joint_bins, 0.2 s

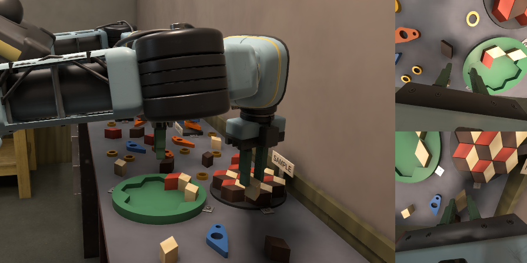R joints 135 32 -105 87 -78 83 -55, 574 -181 92, 1 0 -100, 96 30 1, 26. L joints 128 22 -95 110 96 -85 81, 438 45 76, 0 0 -100, -11 -99 0, 43. Torso joints 354. Base. Camera 245 -817 401, 30 91 -30, 95 -30 5

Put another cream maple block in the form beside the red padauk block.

131 122 129 145 131 126 143 52 129 156 128 151 126 126 108 100 128 128 128 128
